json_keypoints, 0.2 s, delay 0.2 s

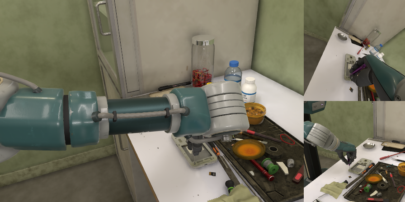R 615 -350 62, 1 14 -99, 37 92 13, 0, tips 15 40 124, 25 56 126, 6 50 124, -10 41 61, -21 40 55. Camera 398 -757 447, 26 83 -49, 94 -33 -8
{"arm": {"points": [614.5, -366.2, 180.6, 611.5, -359.0, 60.4, 619.0, -340.6, 63.0], "thumb": [14.7, 40.0, 123.8], "index": [24.5, 55.7, 125.7], "middle": [6.0, 50.5, 124.4], "ring": [-9.6, 41.0, 61.4], "little": [-21.3, 40.5, 55.1]}}

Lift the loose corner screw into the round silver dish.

{"arm": {"points": [614.1, -366.2, 187.3, 611.3, -359.0, 67.2, 618.7, -340.7, 69.7], "thumb": [15.0, 42.4, 123.1], "index": [23.7, 52.7, 124.8], "middle": [6.1, 50.4, 124.3], "ring": [-9.7, 41.1, 61.3], "little": [-20.7, 40.1, 55.6]}}
